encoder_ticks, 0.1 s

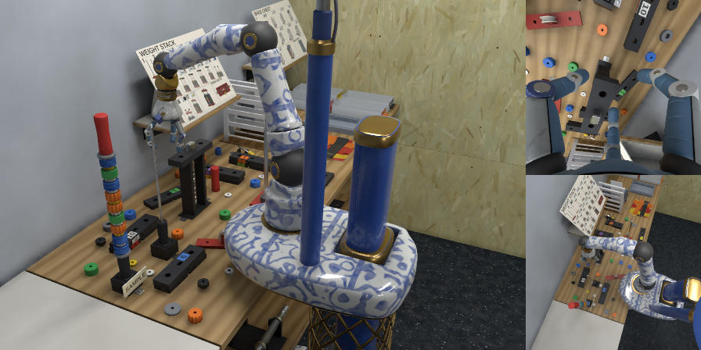R joints 33 18 29 99 -6 63 9, 500 -55 304, 4 5 -100, 98 -19 3, 74, tips 0 -45 147, 39 22 146, -39 23 146. Torso joints 587. Base. Camera -401 1126 955, 39 -80 -46, -90 -44 0
2420,2251,2381,3180,1974,2766,2149,74,0,-45,147,39,22,146,-39,23,146,587,0,0,2048

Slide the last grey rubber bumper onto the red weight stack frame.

2346,2350,2383,3116,1911,2739,2285,74,0,-45,147,39,22,146,-38,23,146,587,0,0,2048
